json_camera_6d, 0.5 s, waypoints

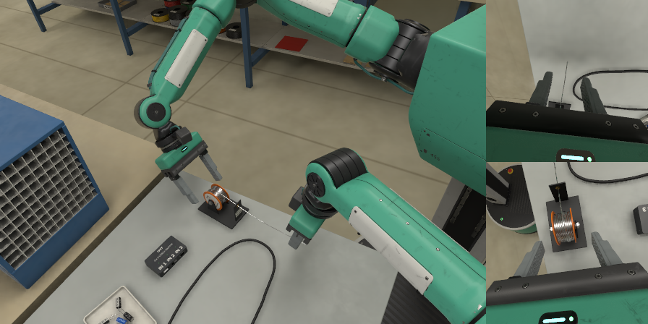R -89 59 870, 52 80 31, -60 60 -53, 75. L 117 141 739, -13 58 80, -60 60 -53, 45. Camera 703, -7 -71 -70
{"right": {"position": [-0.089, 0.059, 0.870], "rotation": [0.610, -0.092, -0.787, -0.599, 0.597, -0.534], "gripper": 0.075}, "left": {"position": [0.117, 0.141, 0.739], "rotation": [0.793, 0.546, -0.270, -0.596, 0.604, -0.530], "gripper": 0.045}}

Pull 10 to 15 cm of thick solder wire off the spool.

{"right": {"position": [-0.118, -0.010, 0.825], "rotation": [0.611, -0.091, -0.787, -0.598, 0.598, -0.534], "gripper": 0.075}, "left": {"position": [0.117, 0.090, 0.681], "rotation": [0.793, 0.546, -0.269, -0.595, 0.604, -0.530], "gripper": 0.045}}
